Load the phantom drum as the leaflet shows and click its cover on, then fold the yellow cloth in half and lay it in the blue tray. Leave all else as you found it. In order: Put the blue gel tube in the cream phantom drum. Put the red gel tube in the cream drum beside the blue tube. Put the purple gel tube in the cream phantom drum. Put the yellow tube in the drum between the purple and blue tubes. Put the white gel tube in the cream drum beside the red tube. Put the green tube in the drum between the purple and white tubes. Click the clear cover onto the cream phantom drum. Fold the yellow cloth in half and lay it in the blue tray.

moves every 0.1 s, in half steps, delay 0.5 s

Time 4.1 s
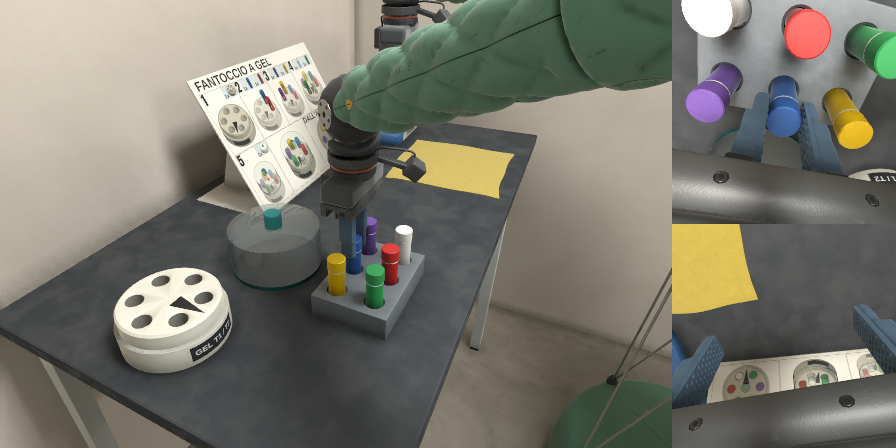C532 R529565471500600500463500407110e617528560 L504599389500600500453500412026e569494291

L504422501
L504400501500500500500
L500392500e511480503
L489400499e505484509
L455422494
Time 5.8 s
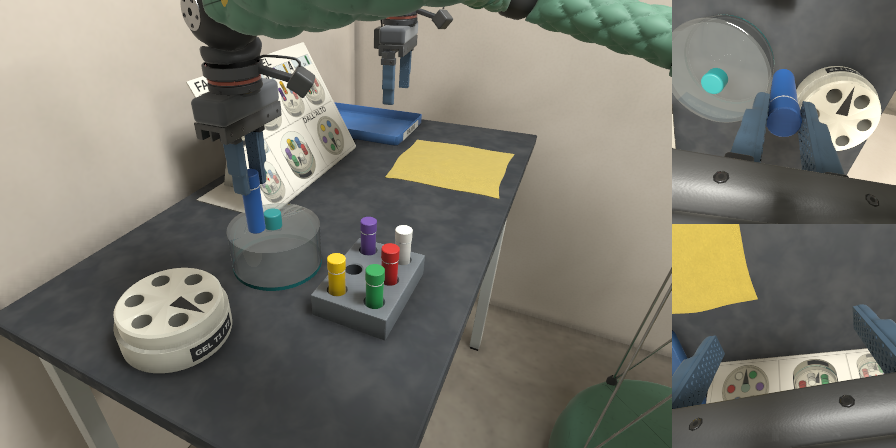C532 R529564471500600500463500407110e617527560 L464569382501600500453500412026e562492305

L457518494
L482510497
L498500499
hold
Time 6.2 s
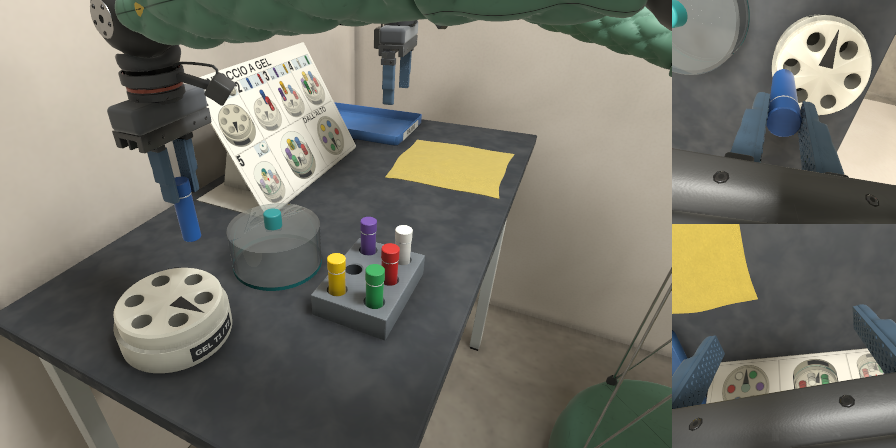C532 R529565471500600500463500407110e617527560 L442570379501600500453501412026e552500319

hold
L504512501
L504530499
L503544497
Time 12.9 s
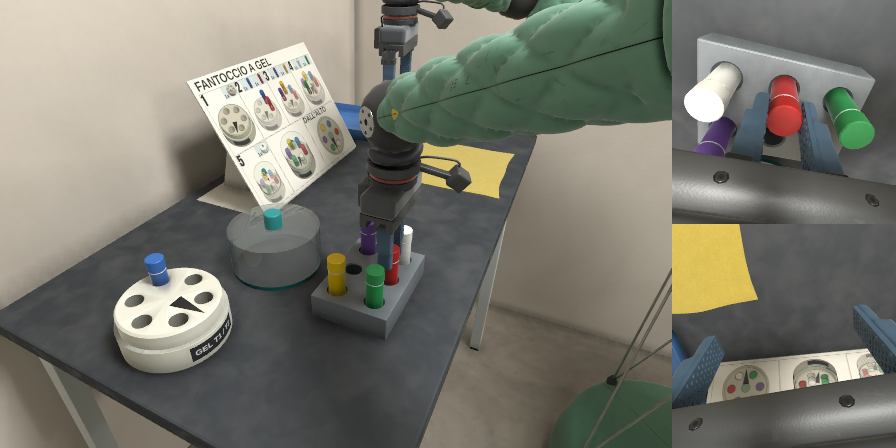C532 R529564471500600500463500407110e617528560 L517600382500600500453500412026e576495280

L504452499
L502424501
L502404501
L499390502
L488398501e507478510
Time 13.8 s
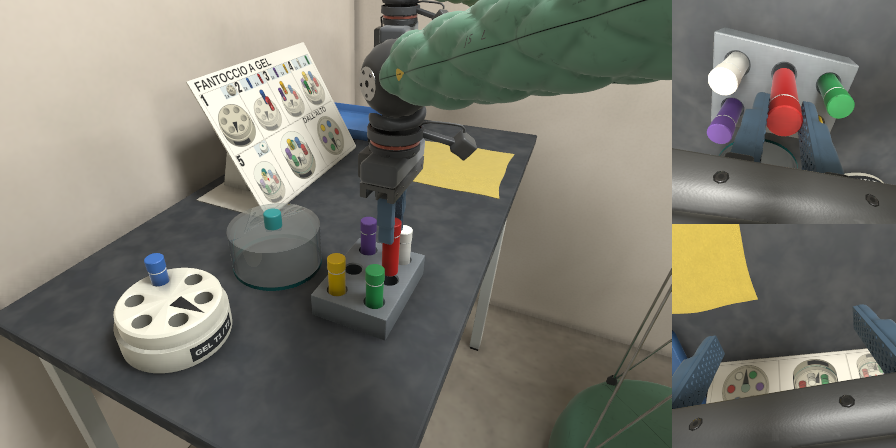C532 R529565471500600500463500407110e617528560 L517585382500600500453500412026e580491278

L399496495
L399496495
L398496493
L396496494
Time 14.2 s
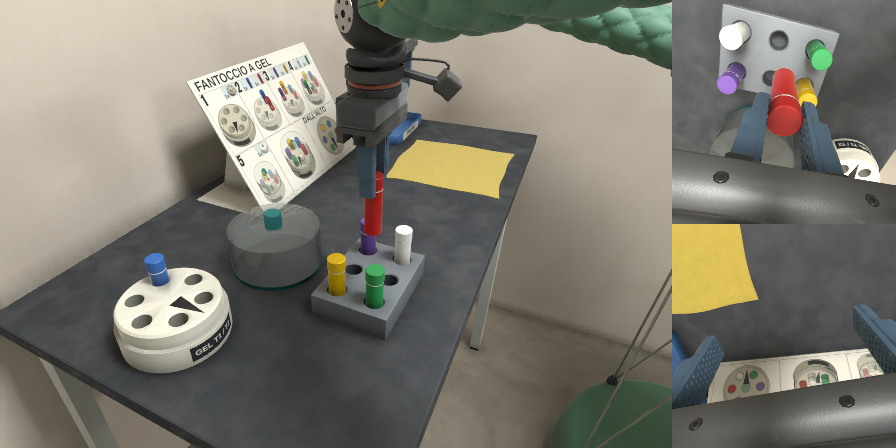C532 R529565471500600500463500407110e617528560 L505569381501600500453501412026e579488283

L396498494
L395500494
L398506493
L405510494
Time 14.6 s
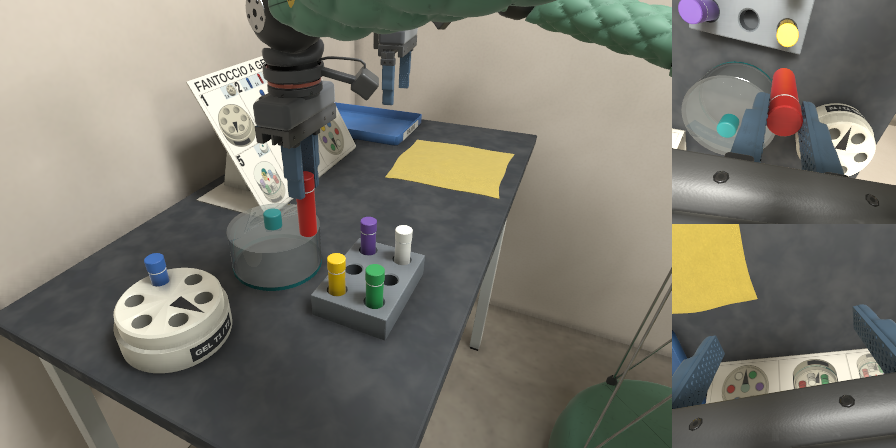C532 R529565471500600500463500407110e617528560 L485569380501600500453501412026e572489290

L426516496
L454518498
L481512499
hold
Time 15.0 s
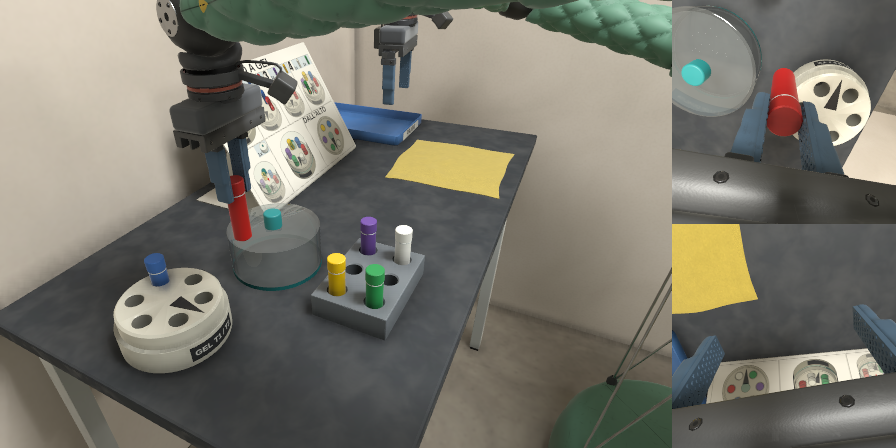C532 R529565471500600500463500407110e617528560 L459569378501600500453501412026e560494306

hold
hold
hold
hold
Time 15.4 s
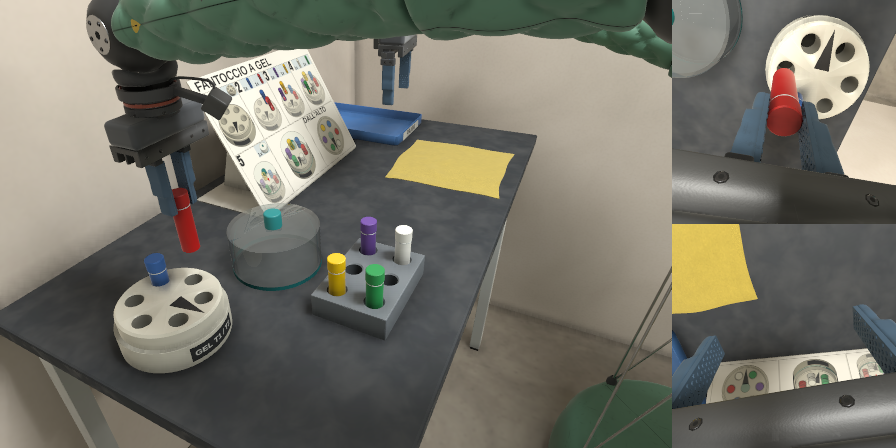C532 R529565471500600500463500407110e617527560 L444573377501600500453501412026e554498313

hold
L502498501
hold
hold
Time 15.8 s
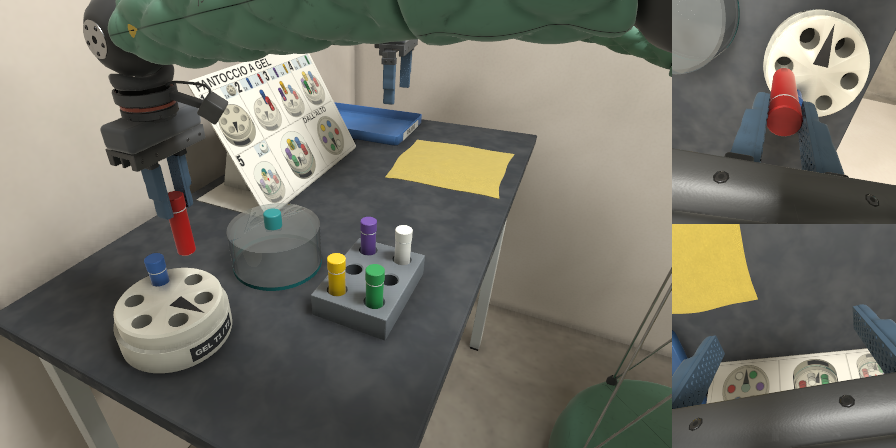C532 R529564471500600500463500407110e617527560 L445573377500600500453500412026e554498313

hold
L504510499
L504528499
L504542499
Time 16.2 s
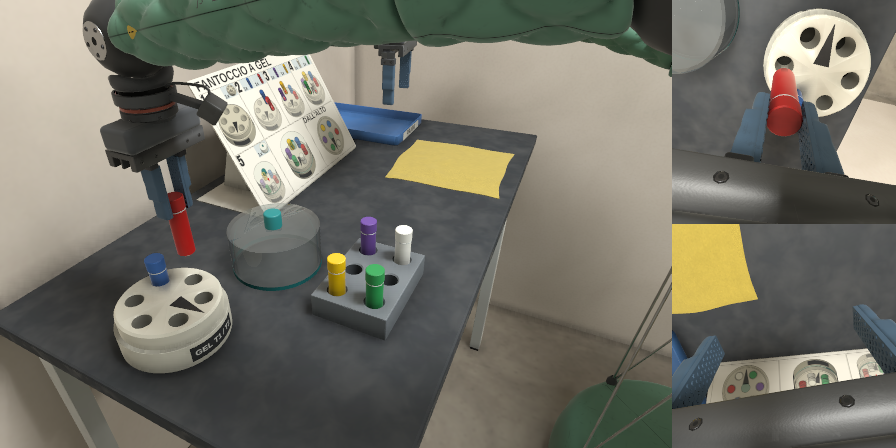C532 R529565471500600500463500407110e617527560 L444574377500600500453500412026e554499314

L502544501
L502540501
L504534501
L504538499
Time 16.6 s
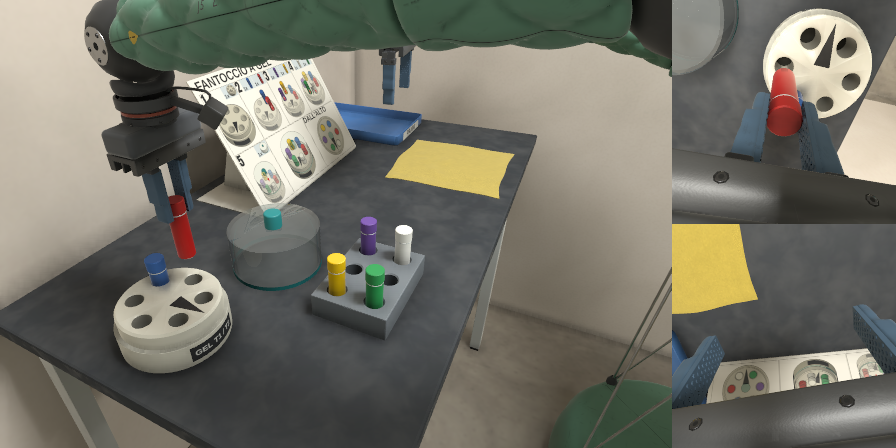C532 R529564471500600500463500407110e617527560 L444577377500600500453500412026e554500313

L504544499
L504544499
L502536501500500500513
L502520501
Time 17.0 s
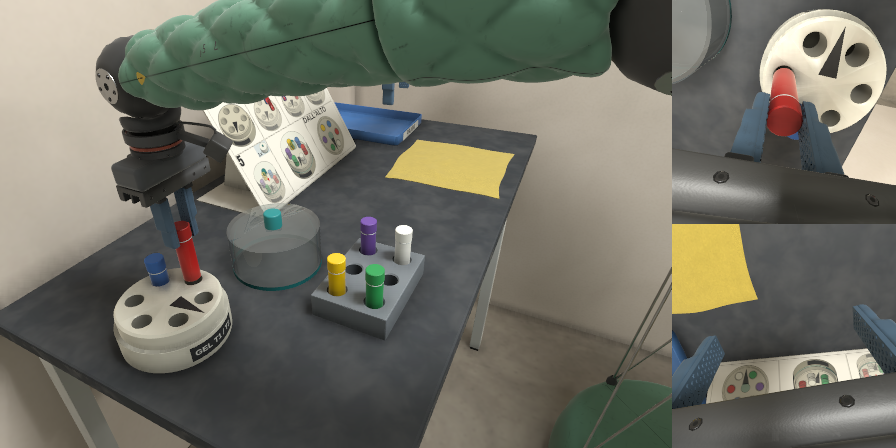C532 R529565471500600500463500407110e617527560 L444587377501600500453500412026e552503313

hold
L504496501
hold
hold
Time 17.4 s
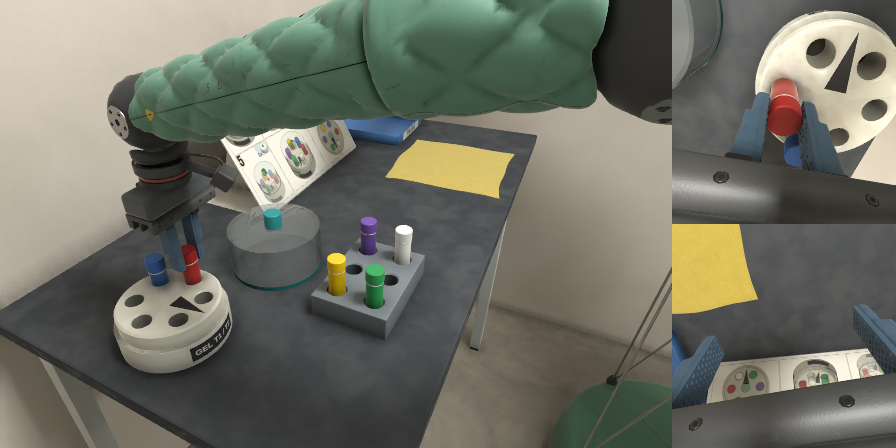C532 R529565471500600500463500407110e617527560 L444597377501600501453501412032e551507313

hold
hold
hold
hold
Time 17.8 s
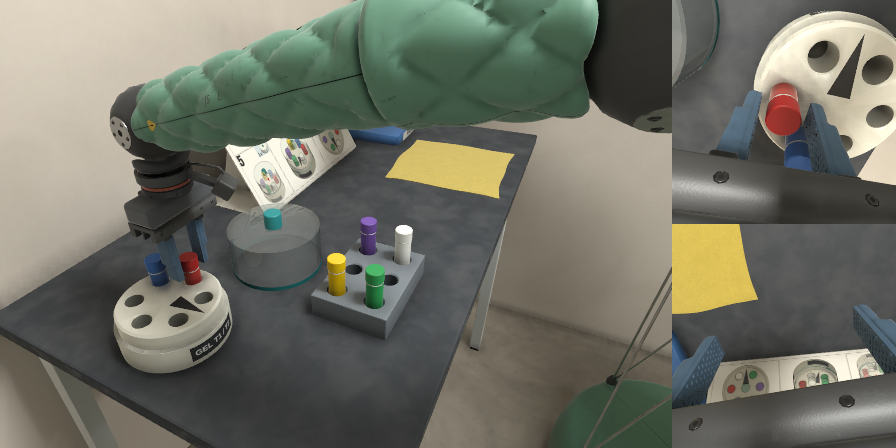C532 R529565471500600500463500407110e617527560 L444598377501600500453501412039e550508313

hold
L504494501
hold
L504494499
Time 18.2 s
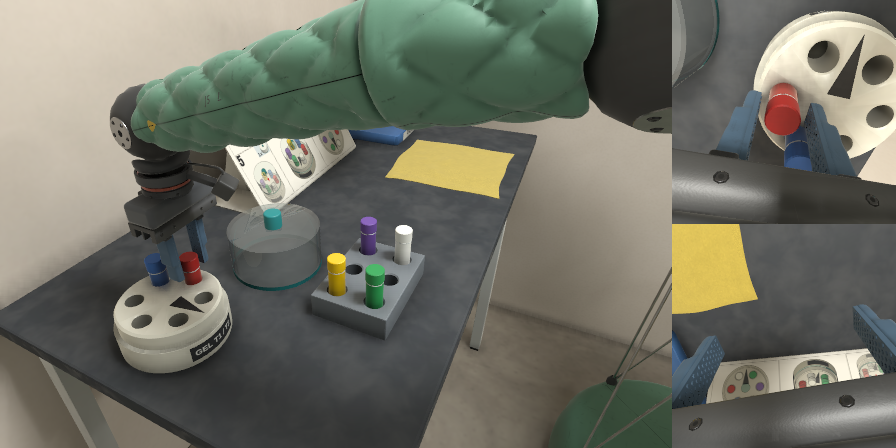C532 R529565471500600500463500407110e617527560 L444598377501600500453501412039e550508313

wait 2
L504474501
L507448502499500502508
L526426509
L549422517500500500500
L576444526
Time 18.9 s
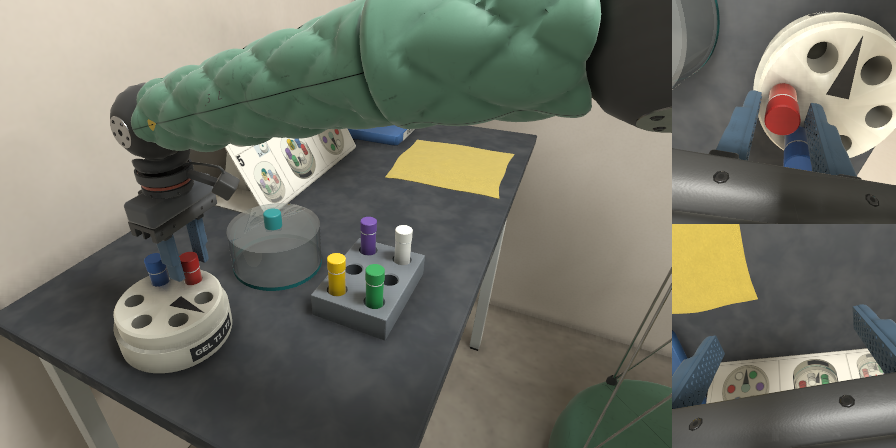C532 R529565471500600500463500407110e617527560 L444598377501600500453501412039e550508313

L597478535
L606496539
L608498538
L608498538
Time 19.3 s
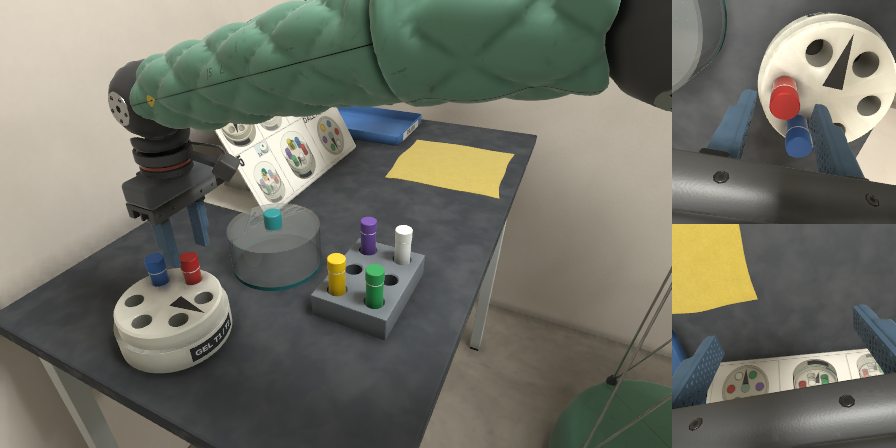C532 R529565471501600500463500407110e617527560 L446589378500600500453500412047e553503311

L608498538
L611498539
L608498538
L609504540
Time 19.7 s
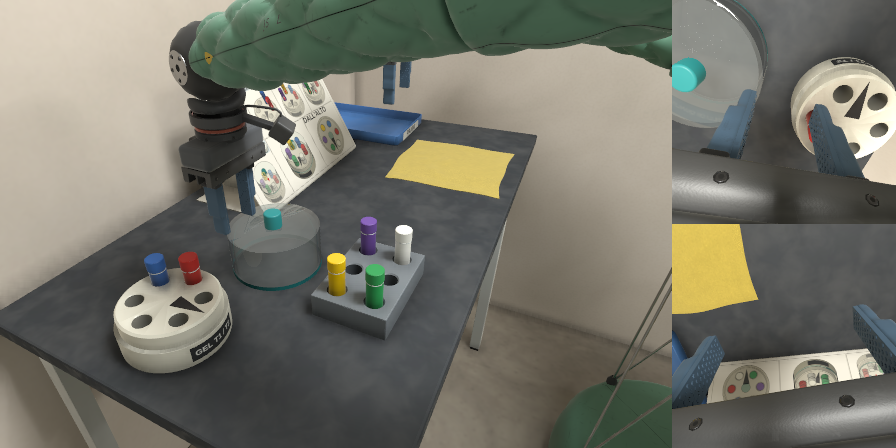C532 R529564471500600500463500407110e617527560 L465583384499600500453500412047e560495304

L602510538
L578516528
L550520517
L526514509
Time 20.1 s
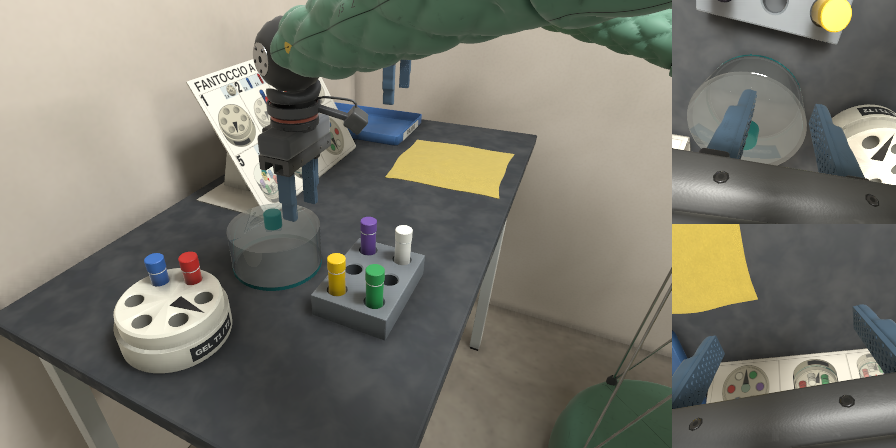C532 R529565471500600500463500407110e617528560 L488583392499600500453500412047e566490299

hold
hold
hold
L502510501
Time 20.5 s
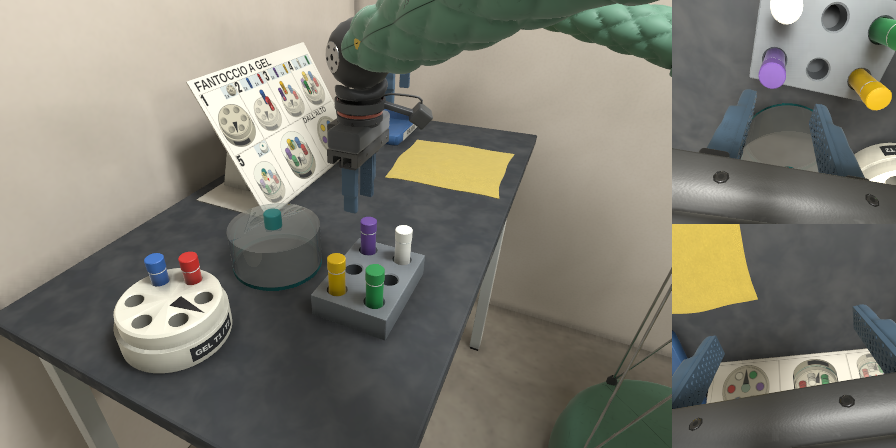C532 R529564471500600500463500407110e617528560 L509586400500600500453500412047e570485297

L502524501
L501538502
L501542502
L501538502
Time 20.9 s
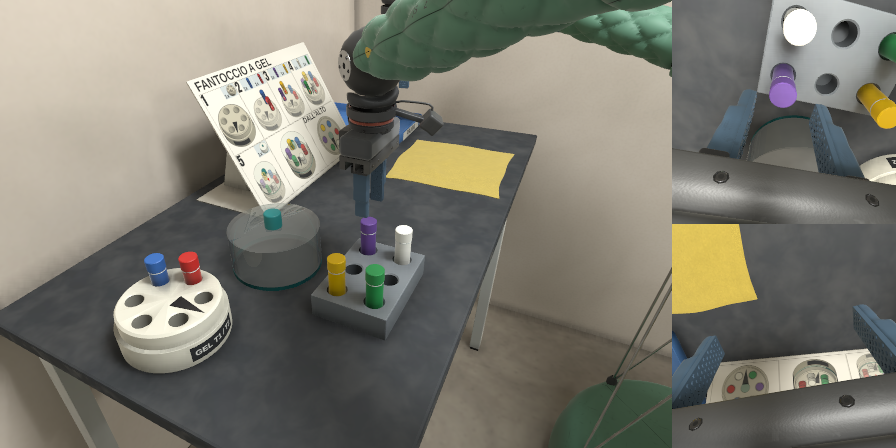C532 R529565471501600500463500407110e617528560 L511588401500600500453500412047e570485298

L502530501500500500476
L502516501
hold
L502498499
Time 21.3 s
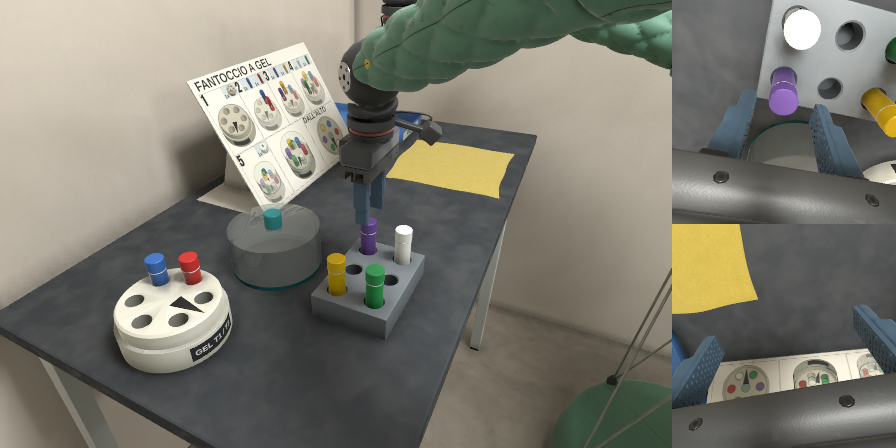C532 R529565471500600500463500407110e617528560 L511594401500600500453500412047e567488299

hold
L502498499500500500496
hold
hold
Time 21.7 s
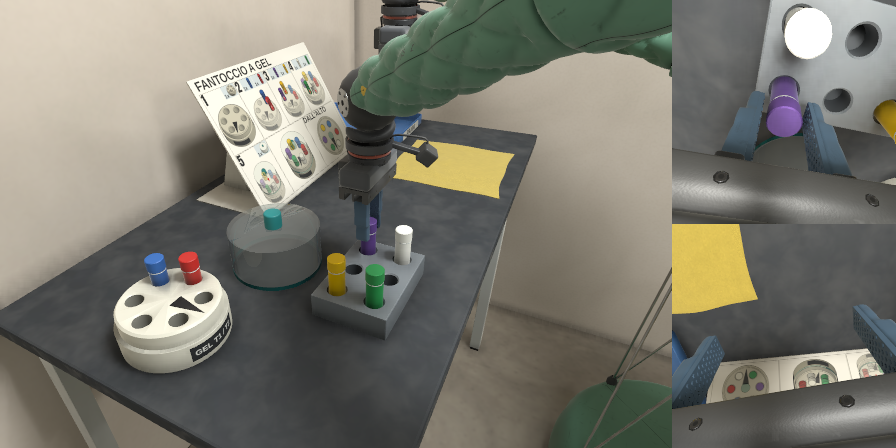C532 R529565471500600500463500407110e617527560 L510600401500600500453500412026e566489300

hold
L502476501
L502450501
L502416501
L504396501
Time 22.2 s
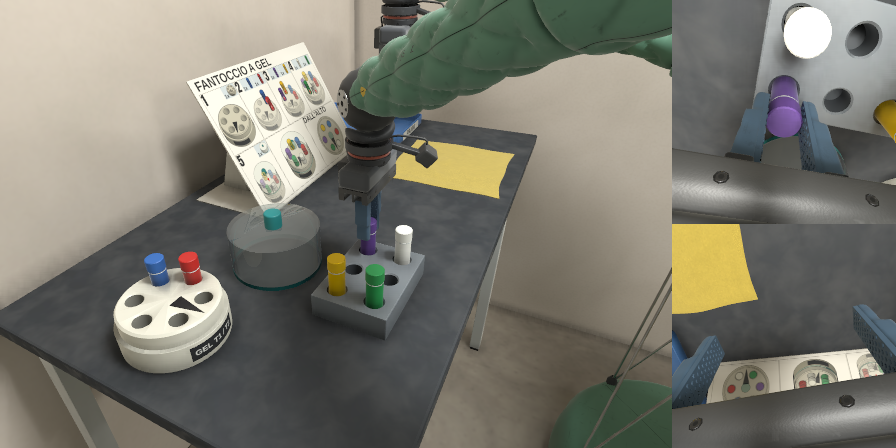C532 R529565471500600500463500407110e617528560 L510600401501600500453501412026e566489300

L497386497
L485398490
L453430474
L425464457
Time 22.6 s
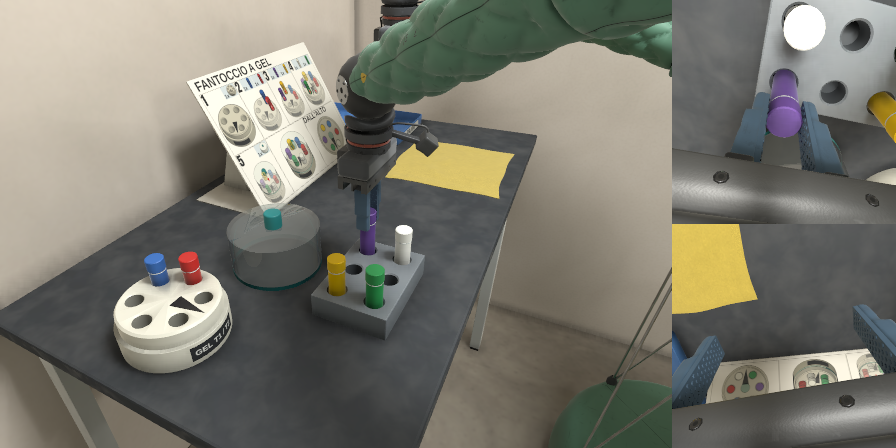C532 R529565471501600500463500407110e617528560 L510591401500600500453500412026e569486299

L408486447
L406494446
L410496444
L410494444
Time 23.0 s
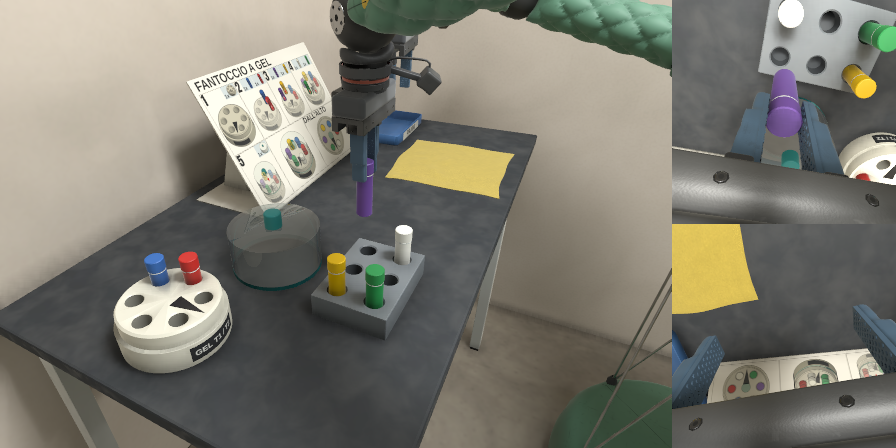C532 R529564471500600500463500407110e617528560 L506570398500600500453500412026e574482296

L410494444499498502500
L408496445
L406498446499500502500
L406498446
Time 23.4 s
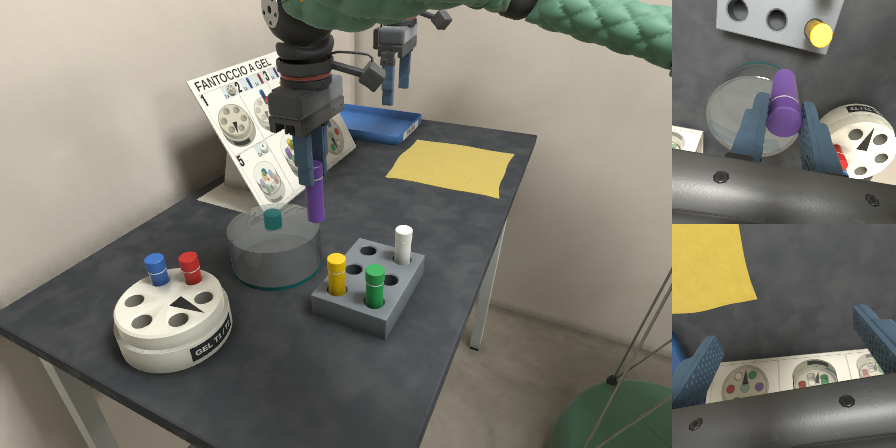C532 R528565471501600500463500407110e617528560 L485569386501600501453501412026e571486295

L408498447
L408498447
L410502446
L414508447
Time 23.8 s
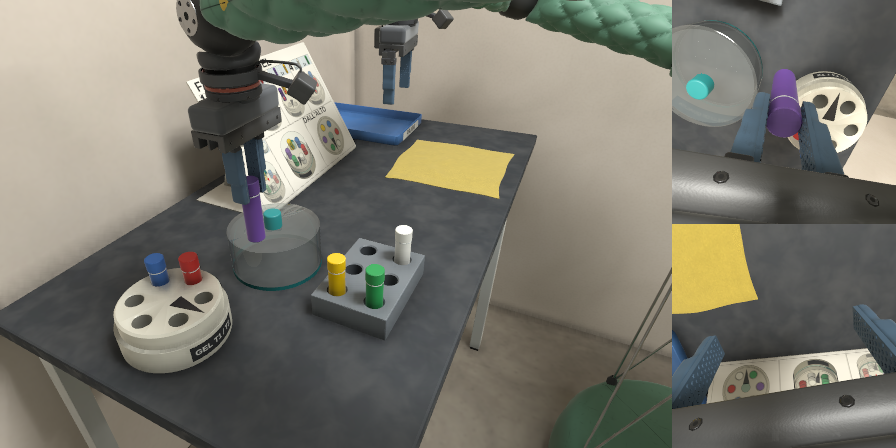C532 R529565471500600500463500407110e617528560 L465569374501600500453501412026e565491298

L435516462
L458520476
L482512488
hold
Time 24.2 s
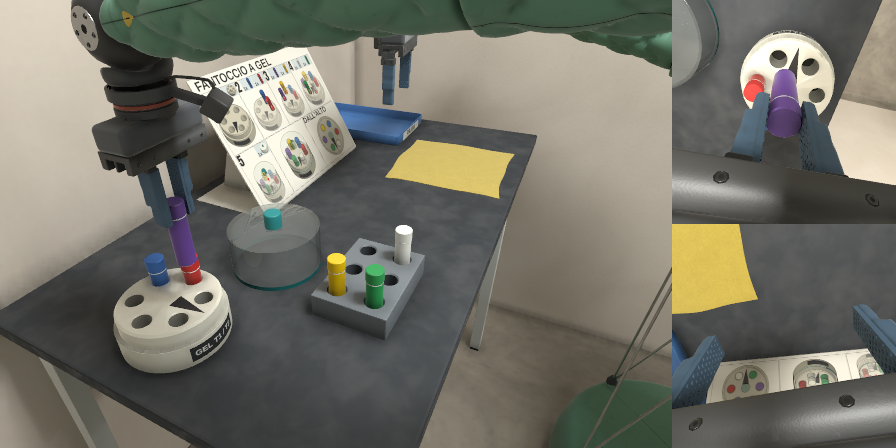C532 R529565471500600500463500407110e617527560 L444570362501600500453501412026e558498305

hold
hold
L503512503
L502532506
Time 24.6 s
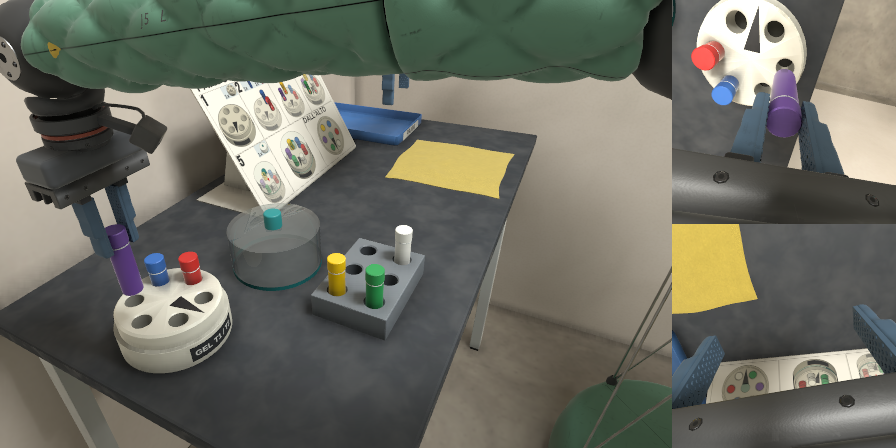C532 R529565471500600500463500407110e617527560 L433574356500600500453500412026e553504310

L502544506
L503544503
L504540501
L504534501
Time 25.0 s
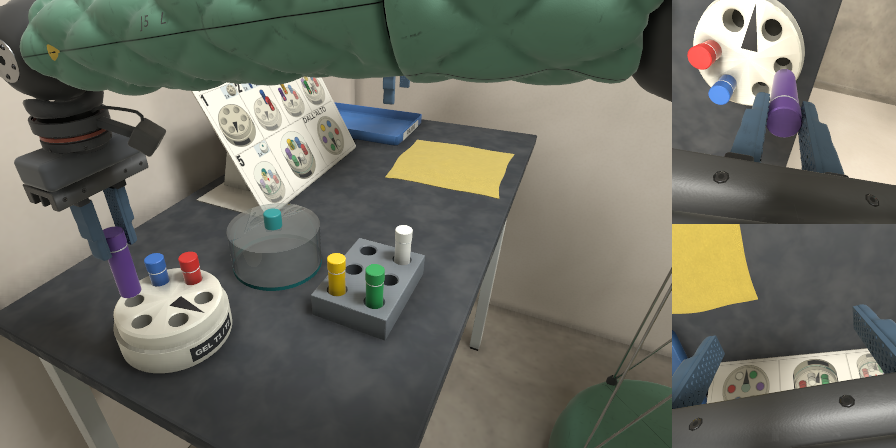C532 R529564471500600500463500407110e617527560 L433574356500600500453500412026e553504310

L504538501
L504548501
L504546501
L504536501502500499513
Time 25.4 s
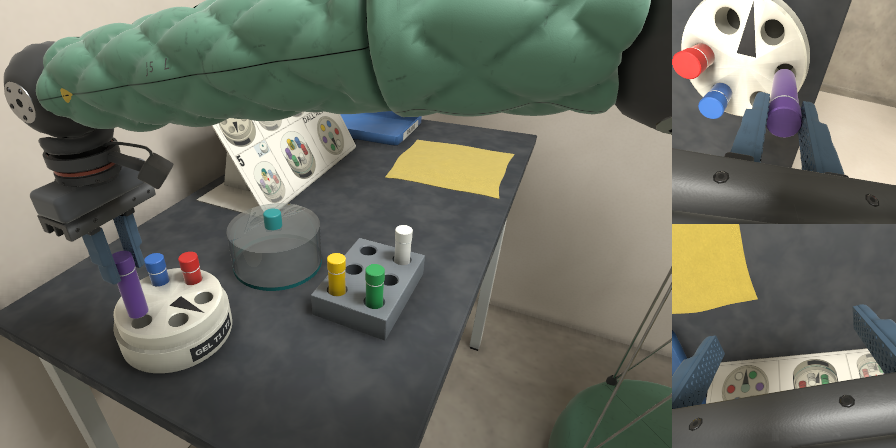C532 R529565471501600500463500407110e617527560 L433585356500600500453500412026e551508310

L504518501
L505506503500500500500
hold
hold
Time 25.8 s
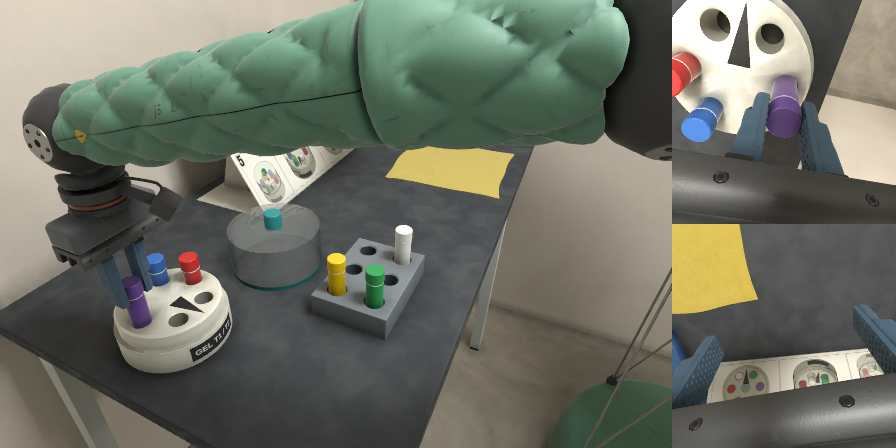C532 R529565471500600500463500407110e617527560 L433595356500600499453500412026e550512310

hold
hold
hold
hold
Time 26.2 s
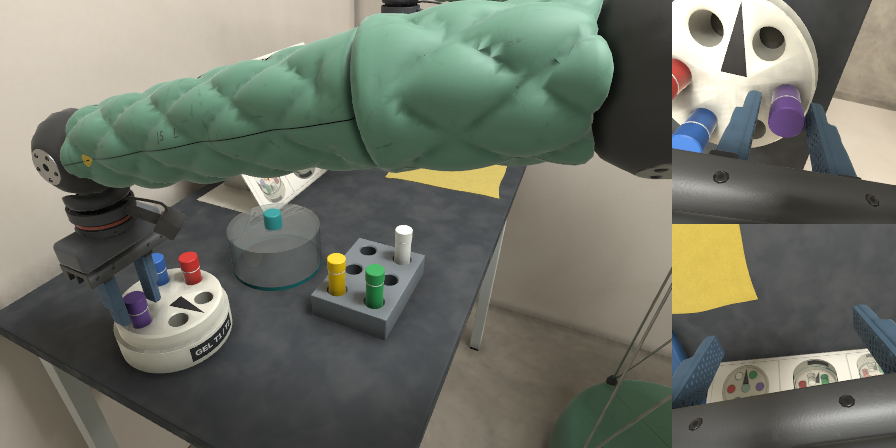C532 R529565471500600500463500407110e617527560 L433598357500600500453500412039e550513310

hold
L504472499
L506450500500500500508
L523428506
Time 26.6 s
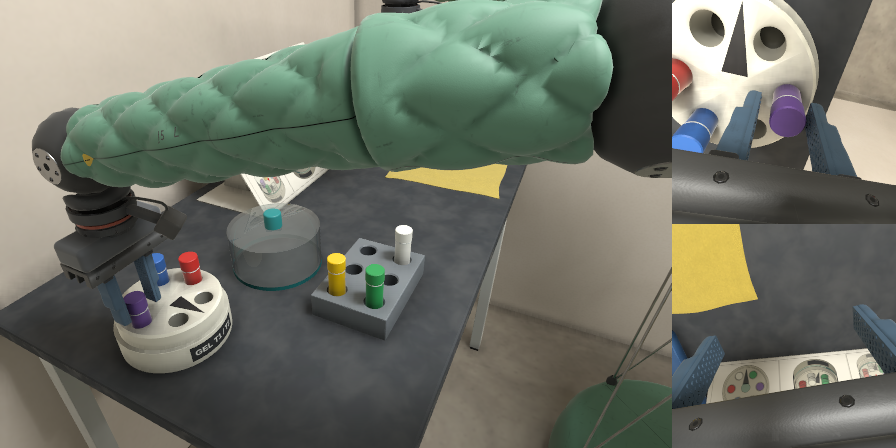C532 R529565471500600500463500407110e617527560 L433598357500600500453500412039e550513310

L544424515
L573444523
L595474529
L604494531
L607498532
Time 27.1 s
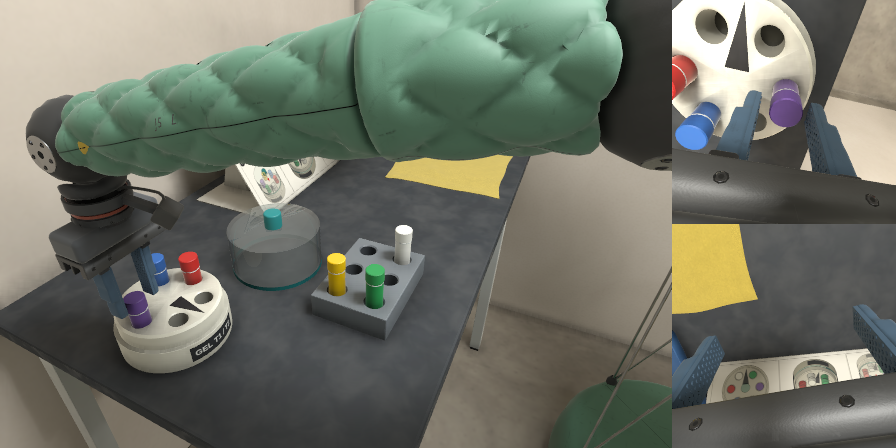C532 R529565471500600500463500407110e617527560 L434592357500600500453500412039e552509308

L605498535
L607498534
L607498534
L607498534
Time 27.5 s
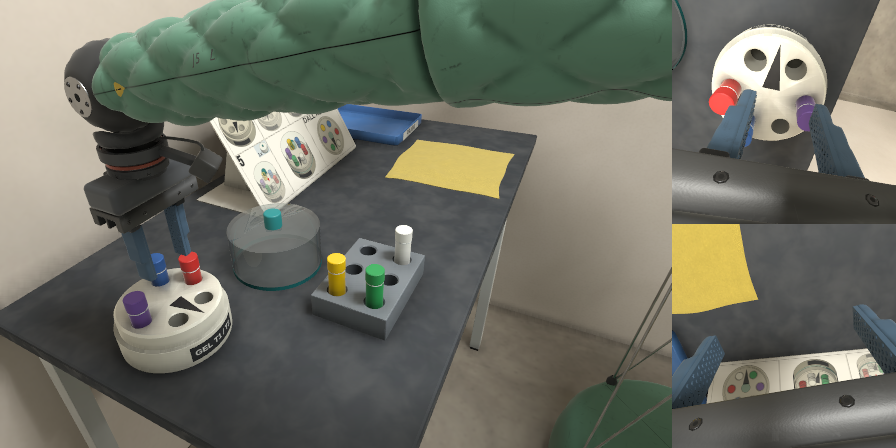C532 R529564471500600500463500407110e617527560 L450583362500600500453500412047e561501298

L605504533
L598510531
L575518523
L550522515
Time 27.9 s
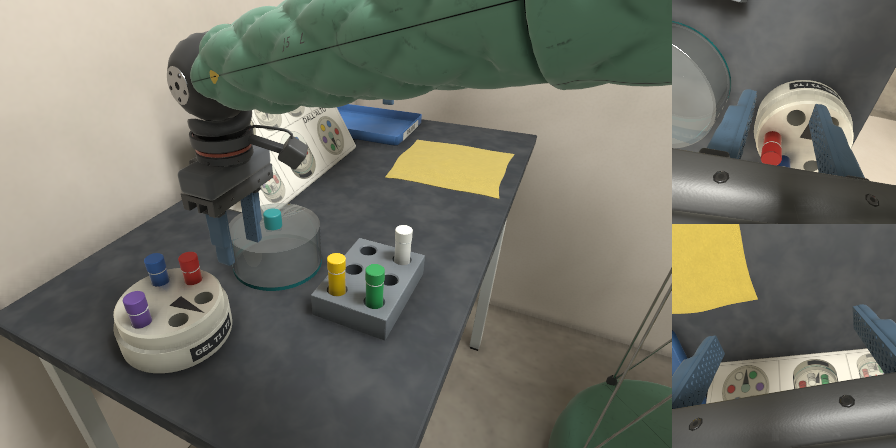C532 R529565471501600500463500407110e617528560 L472583369500600500453500412047e569496288

L525516508
L509504504
hold
hold
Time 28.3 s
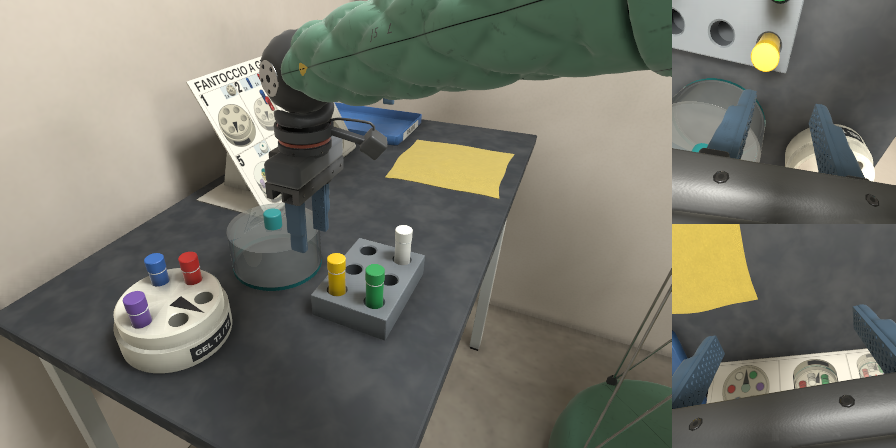C532 R529564471500600500463500407110e617528560 L493585375499600500453500412047e574494283

L502508501
L502522499
L502536499
L502540499
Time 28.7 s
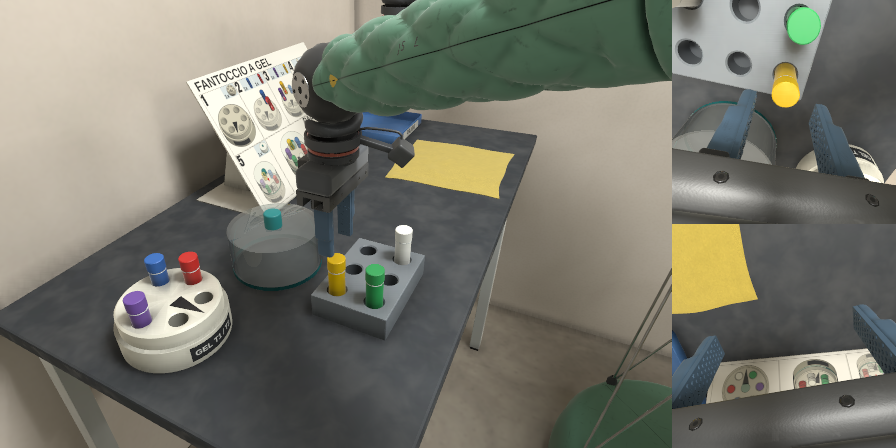C532 R529565471501600500463500407110e617528560 L498588377500600500453500412047e575494282

L502534499
L502526499500500500476
L504514499
L504504501
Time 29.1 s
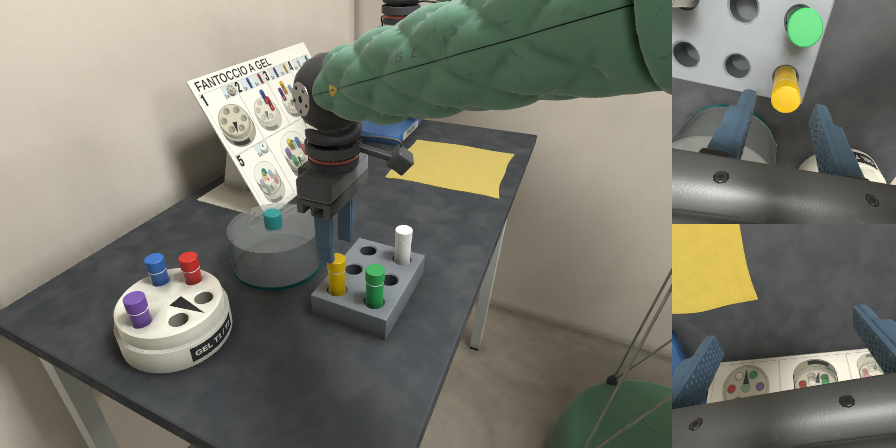C532 R529565471500600500463500407110e617528560 L497593377500600500453500412047e573496283

hold
hold
L502498501500500500496
hold
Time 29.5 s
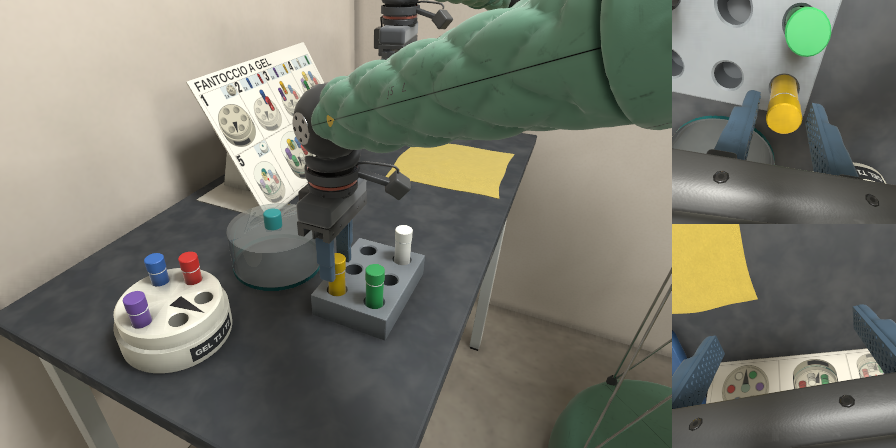C532 R529565471500600500463500407110e617528560 L497599376501600500453500412029e572497283

hold
hold
L502478499
L502454501
L502424501
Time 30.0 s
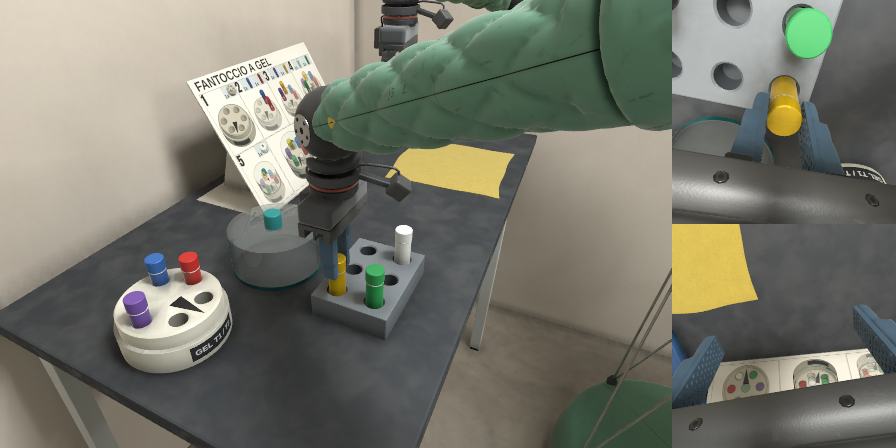C532 R529565471500600500463500407110e617528560 L497600376500600500453500412026e571497284

L504402501
L500390500
L489396499
L459422495
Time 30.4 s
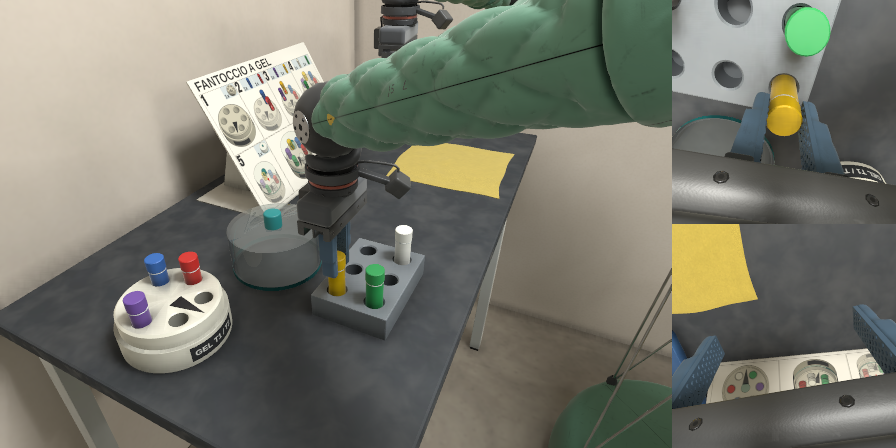C532 R529565471501600500463500407110e617528560 L497597376500600500453500412026e572497284

L426450490
L405476487
L399490487
L398496485
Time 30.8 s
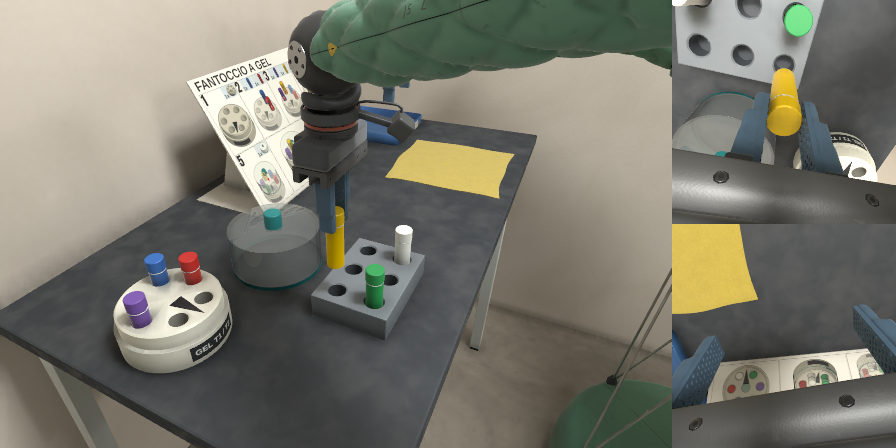C532 R529564471500600500463500407110e617528560 L496575376500600500453500412026e577490282

L400496485
L403496486
L403496486
L399498487
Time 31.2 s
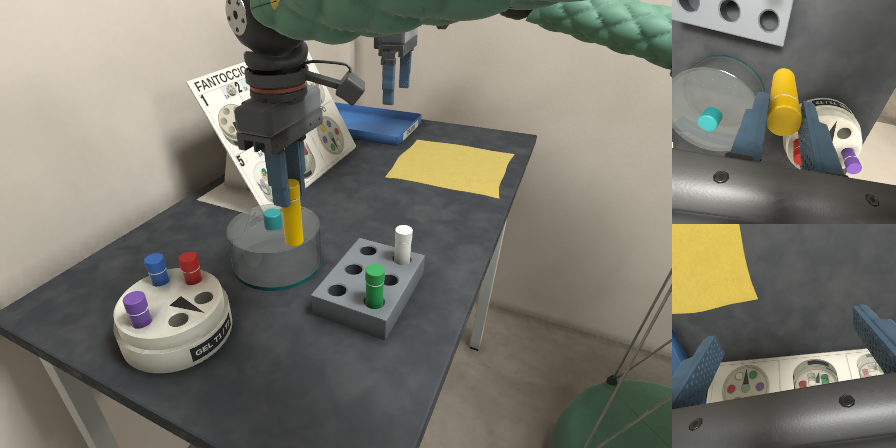C532 R529565471501600500463500407110e617528560 L480569374501600500453501412026e574489288

L396500486
L401506486
L407510487
L431516490
